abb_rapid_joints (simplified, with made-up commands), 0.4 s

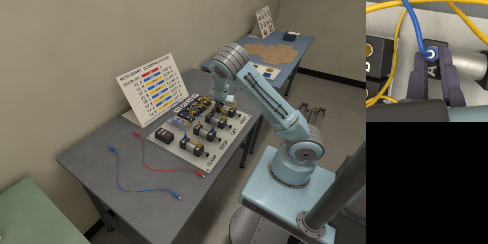R joints -18 46 -46 120 -28 1 85, 519 -235 74, 22 -59 -78, -94 -35 0, 12. Torso joints 510. Base. Camera 111 682 747, 46 -61 -64, -81 -59 -1
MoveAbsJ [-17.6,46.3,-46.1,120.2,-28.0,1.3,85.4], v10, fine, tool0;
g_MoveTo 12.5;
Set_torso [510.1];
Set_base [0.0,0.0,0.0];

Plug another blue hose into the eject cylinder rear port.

MoveAbsJ [-16.8,47.7,-45.3,120.0,-27.3,0.2,85.8], v20, fine, tool0;
g_MoveTo 0.0;
Set_torso [509.2];
Set_base [0.0,-0.3,0.0];
